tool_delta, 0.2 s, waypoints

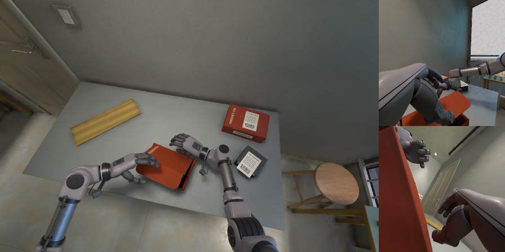R -71 788 282, -76 59 26, -49 -79 38, 40, tips 15 20 124, 23 74 125, 5 74 125, -13 75 122, -34 75 110. L -159 659 127, 70 69 -19, -58 41 -70, 71, tips 15 -5 124, 24 -91 126, 5 -92 125, -15 -90 122, -37 -89 109. Base. Head 0 63. Camera 905, 0 89 45, 100 0 0

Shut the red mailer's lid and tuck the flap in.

R500500500500500500501t500500500i500500500m500501500r500500500l500500500 L501474534509515507496t500497500i500501500m500502500r500501500l500500501 B500500500
